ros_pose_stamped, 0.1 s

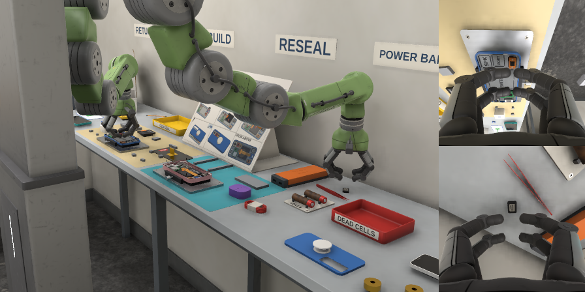R 646 -183 31, 11 9 -99, -64 77 0, 23, tips 18 -19 131, 18 20 131, -18 19 131, -18 -19 130. L 316 544 42, 0 24 -97, -100 3 0, 3, tips 18 10 130, 18 -10 130, -18 -9 131, -18 9 131. Base. Camera -359 -975 485, 56 78 -28, 81 -59 0
right_pose: {position: {x: 0.6463, y: -0.1828, z: 0.0312}, orientation: {x: -0.337, y: 0.939, z: 0.022, w: 0.066}}
right_gripper: {position: 0.0231}
right_thumb: {thumb_x: 0.0183, thumb_y: -0.0195, thumb_z: 0.1307}
right_index: {index_x: 0.0184, index_y: 0.0196, index_z: 0.1308}
right_middle: {middle_x: -0.0184, middle_y: 0.0194, middle_z: 0.1306}
right_ring: {ring_x: -0.0184, ring_y: -0.0193, ring_z: 0.1303}
left_pose: {position: {x: 0.3163, y: 0.5440, z: 0.0418}, orientation: {x: -0.693, y: 0.711, z: 0.087, w: 0.086}}
left_gripper: {position: 0.0033}
left_thumb: {thumb_x: 0.0182, thumb_y: 0.0097, thumb_z: 0.1303}
left_index: {index_x: 0.0184, index_y: -0.0096, index_z: 0.1304}
left_middle: {middle_x: -0.0184, middle_y: -0.0093, middle_z: 0.1306}
left_ring: {ring_x: -0.0184, ring_y: 0.0093, ring_z: 0.1305}
base: {forward: 0.0000, left: 0.0000, turn_left: 0.000}

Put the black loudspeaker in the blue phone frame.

right_pose: {position: {x: 0.6458, y: -0.1833, z: 0.0313}, orientation: {x: -0.337, y: 0.939, z: 0.023, w: 0.067}}
right_thumb: {thumb_x: 0.0183, thumb_y: -0.0191, thumb_z: 0.1307}
right_index: {index_x: 0.0184, index_y: 0.0189, index_z: 0.1308}
right_middle: {middle_x: -0.0184, middle_y: 0.0192, middle_z: 0.1306}
right_ring: {ring_x: -0.0184, ring_y: -0.0191, ring_z: 0.1303}
left_pose: {position: {x: 0.3156, y: 0.5437, z: 0.0568}, orientation: {x: -0.692, y: 0.711, z: 0.086, w: 0.087}}
left_gripper: {position: 0.0042}
left_thumb: {thumb_x: 0.0182, thumb_y: 0.0100, thumb_z: 0.1305}
left_index: {index_x: 0.0184, index_y: -0.0098, index_z: 0.1305}
left_middle: {middle_x: -0.0184, middle_y: -0.0094, middle_z: 0.1305}
left_ring: {ring_x: -0.0184, ring_y: 0.0094, ring_z: 0.1304}
base: {forward: -0.0001, left: 0.0001, turn_left: 0.000}
